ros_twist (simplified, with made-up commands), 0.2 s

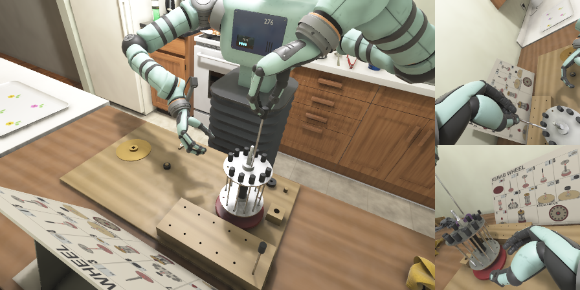R 474 43 144, -15 88 -45, 98 8 -18, 40, tips 13 13 105, 18 66 105, 3 66 105. L 553 198 346, 2 0 -100, -74 67 -1, 5, tips 13 -31 105, 18 -46 105, 3 -50 106. Base. Camera 914 287 541, -71 -34 -62, -48 87 7

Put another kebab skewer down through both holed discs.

right_twist: {linear: {x: -0.001, y: 0.002, z: 0.000}, angular: {x: 0.00, y: 0.00, z: 0.00}}
right_gripper: {position: 0.040}
right_thumb: {thumb_x: 0.000, thumb_y: 0.000, thumb_z: 0.000}
right_index: {index_x: 0.000, index_y: 0.000, index_z: 0.000}
right_middle: {middle_x: 0.000, middle_y: 0.000, middle_z: 0.000}
left_twist: {linear: {x: -0.179, y: 0.087, z: -0.040}, angular: {x: 0.00, y: -0.01, z: -0.43}}
left_gripper: {position: 0.000}
left_thumb: {thumb_x: 0.000, thumb_y: 0.000, thumb_z: 0.000}
left_index: {index_x: 0.000, index_y: 0.000, index_z: 0.000}
left_middle: {middle_x: 0.000, middle_y: 0.000, middle_z: 0.000}
cmd_vel: {linear: {x: 0.000, y: 0.000}, angular: {z: 0.00}}
